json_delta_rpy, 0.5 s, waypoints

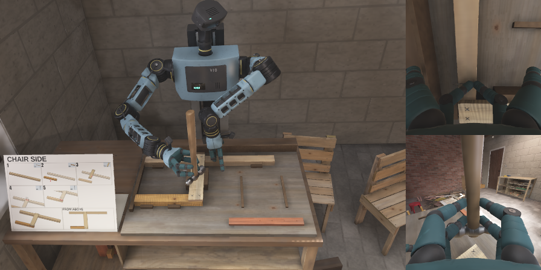R 672 -40 202, 60 80 0, 80 -60 0, 16, tips 18 -16 130, 19 16 131, -19 17 131, -19 -17 130. L 465 51 64, 0 16 -99, 100 -1 0, 112, tips 19 91 116, 19 -91 117, -19 -7 129, -19 7 130. Base. Camera 1608 74 1083, -79 -6 -61, -3 100 -6

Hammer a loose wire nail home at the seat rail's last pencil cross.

{"right": {"position": {"x": -0.4, "y": -0.1, "z": 1.0}, "grip": 0.01, "thumb": {"thumb_x": -0.1, "thumb_y": 24.1, "thumb_z": -11.2}, "index": {"index_x": 1.0, "index_y": -36.9, "index_z": -23.0}, "middle": {"middle_x": 1.0, "middle_y": -37.1, "middle_z": -23.1}, "ring": {"ring_x": 1.0, "ring_y": 37.0, "ring_z": -24.0}}, "left": {"position": {"x": -2.4, "y": 0.2, "z": 0.4}, "thumb": {"thumb_x": -0.1, "thumb_y": 0.0, "thumb_z": 0.0}, "index": {"index_x": 0.0, "index_y": 0.5, "index_z": -0.3}, "middle": {"middle_x": 0.0, "middle_y": 2.1, "middle_z": -1.0}, "ring": {"ring_x": 0.0, "ring_y": -2.8, "ring_z": -1.0}}}
